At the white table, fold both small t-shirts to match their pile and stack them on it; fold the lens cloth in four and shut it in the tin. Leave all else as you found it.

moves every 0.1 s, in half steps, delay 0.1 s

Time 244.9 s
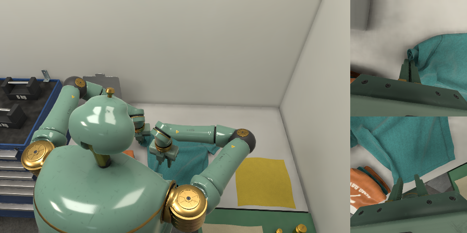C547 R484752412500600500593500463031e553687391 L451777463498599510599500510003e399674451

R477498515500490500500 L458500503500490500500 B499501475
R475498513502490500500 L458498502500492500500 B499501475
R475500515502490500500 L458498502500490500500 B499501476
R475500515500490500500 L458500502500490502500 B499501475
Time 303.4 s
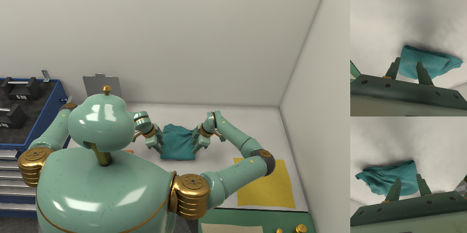C547 R518770443463593500499500400040e571704380 L480770443538593499501500600043e388705441

R498536494 L498536492
R498520498 L498522496
hold
R500500498
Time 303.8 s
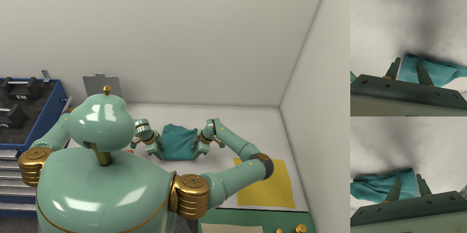C547 R517777442462593500499500400040e571707380 L479776442538593499501500600043e389708440

L500498500
hold
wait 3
R498500498 L500502500
R498502498 L502504498
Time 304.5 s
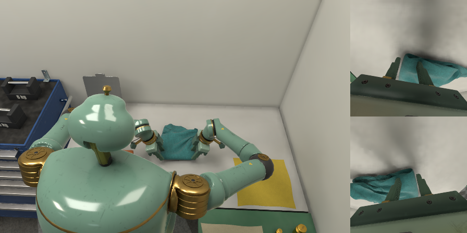C547 R517777442463593500499500400040e571707379 L479776442538593499501500600043e389708440

R498506498 L502504498
R496506498 L502504500
R496506498 L502506500
R496504498 L502506498
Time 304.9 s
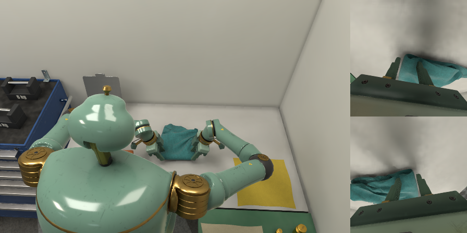C547 R517778441463593500499500400040e570707379 L480777442538593499501500600043e389709440

R498504498 L502504498
R498506498 L502504498
R498506500 L502504498
R498506500 L502504498
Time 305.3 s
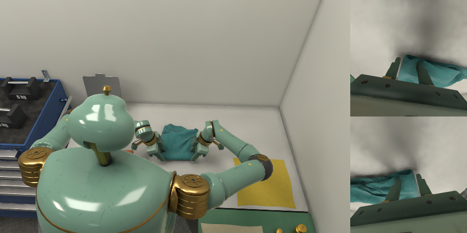C547 R516779441462593500499500400040e570708380 L480779442538593499501500600043e390710439

R498504500 L502504500
R498504500 L502506500
R496504500 L502506498
R496506498
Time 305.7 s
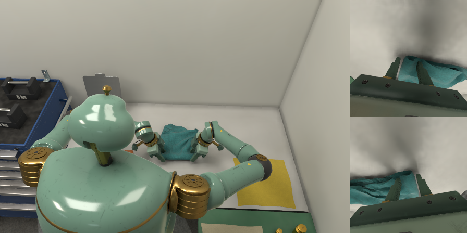C547 R516780441463593500499500400040e569709380 L481780442538593499501500600043e391710439

R498506498 L500504500
R498504500 L500504500
R498504500 L502504498
R498504500500500500497 L502502498500500500494
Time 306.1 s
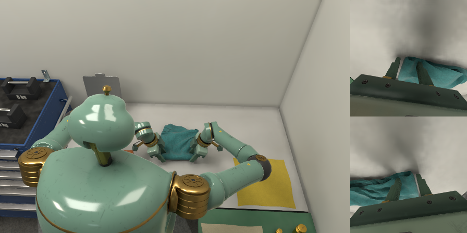C547 R515781441463593501499500400040e569709380 L481781442538593500501500600043e391711439

R498504500 L500504500
R498504502500500500495 L500504502498500500494
L500504502
R498504502498500500495 L500504502500500500495
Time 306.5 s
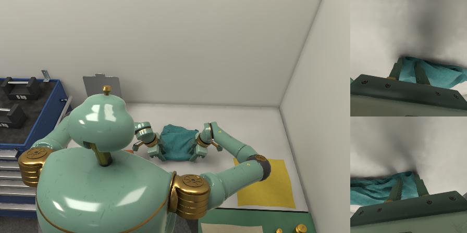C547 R515782442463593501499501400032e569710380 L481781442538592499501500600032e391711439

L500504504
R500504502500500500495 L500506502498500502495
R500506504 L500506504
R500506504498500500495 L500506504500500500495
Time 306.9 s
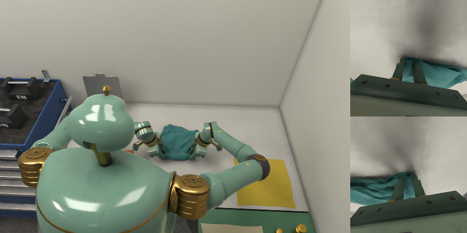C547 R515782442462593501499501400023e568710381 L482781443538593499501500600023e391711439

L500506504500500500500
R500504502500500500495 L500506502500500502495
R500506502 L500506504
R500506502500500500496 L500506502498500500496
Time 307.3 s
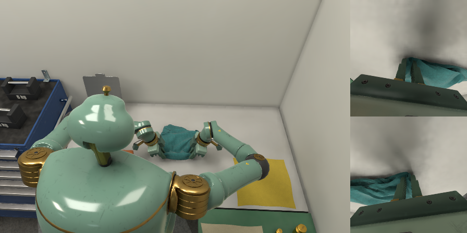C547 R515782443462593501499501400014e568710381 L482781444538593500501500600014e391711439

R500506504 L500506504
R500506504498500500496 L500506504500500500496
L500506504
R502506504 L500506504
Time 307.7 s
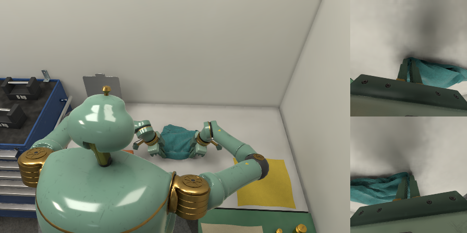C547 R515782444462593501499500400008e568710382 L482781444538592499502500600008e391711439

L500506506
R500506504
L500508504
hold
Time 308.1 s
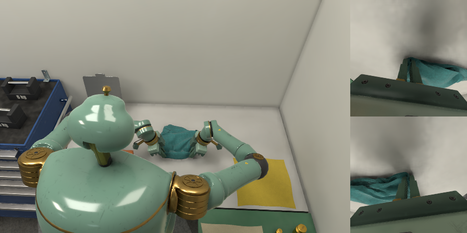C547 R515782444462592500499500400008e567710382 L482781445538592499502500600008e391711439

hold
L500506502
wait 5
R502496502 L498500502500500502500
R502488502 L498490502
R502476502 L500480502
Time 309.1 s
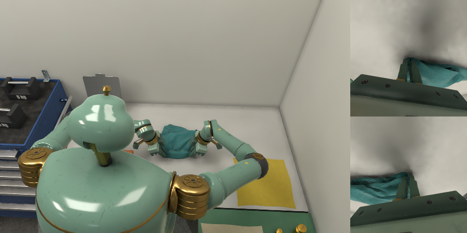C547 R515781444462593500499500400007e568709382 L482780445538593499502500600008e391710439

R502464500 L500468502500500502500
R502454502500502498500 L498458504
R502446504 L498450506
R500438508 L499440510
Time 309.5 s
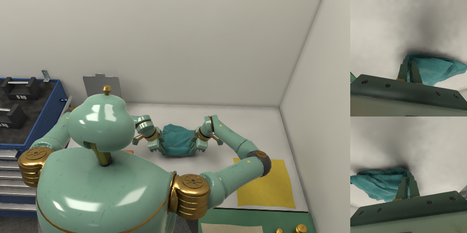C547 R516771445463593501498500400007e570705382 L481771446537593499502500600008e391705441

R499434512 L501434512
R501430518 L501432516
R499430520 L501432520
R499432520 L499432522
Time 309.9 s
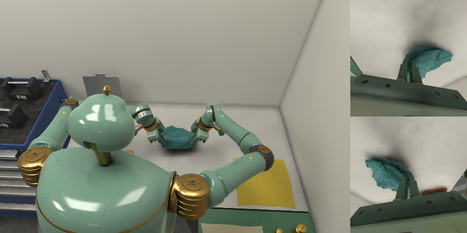C547 R516757449463593501498500400007e570698385 L482757449537593499502500600008e390696443

R499432520 L499430522
R499432522 L501432522
R499430522 L501432524
R499430522 L499430524
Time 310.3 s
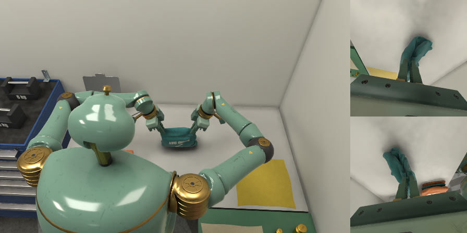C547 R516742454463593501498500400007e569691388 L482742454537593499502500600008e390688444

R497432518 L497432520
R493430514500502500500 L495430516500502500500
R488430505500504500500 L489430509500504500500
R478432499498506500500 L478432505498506502500
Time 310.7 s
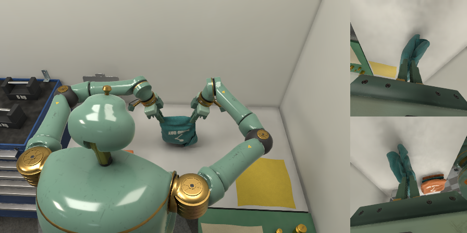C547 R514727457463593501497500400007e567684391 L480727458537593498503500600008e389679444

R467438490496506500500 L466438500496508502500
R455446485496508500500 L458444498496508500500
R449452483496510500500 L450452497496510500500
R443460483494512500500 L444460497494512502500
